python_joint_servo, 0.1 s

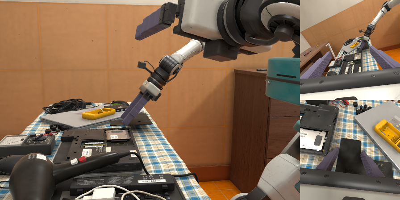R joints 64 72 -91 111 -146 44 64, 535 -360 44, 64 0 -77, 0 -100 0, 74. L joints 22 40 2 101 117 -77 112, 478 174 310, 22 -97 -12, -95 -19 -23, 128. Torso joints 203. Camera 607 681 293, -15 -97 -17, -99 16 0
right.servo_j([1.115, 1.262, -1.593, 1.933, -2.541, 0.764, 1.117])
right.gripper.move(0.074)
left.servo_j([0.388, 0.699, 0.032, 1.768, 2.034, -1.345, 1.954])
left.gripper.move(0.128)
torso.move(0.203)

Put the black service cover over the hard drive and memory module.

right.servo_j([1.167, 1.227, -1.552, 1.974, -2.475, 0.872, 1.093])
right.gripper.move(0.065)
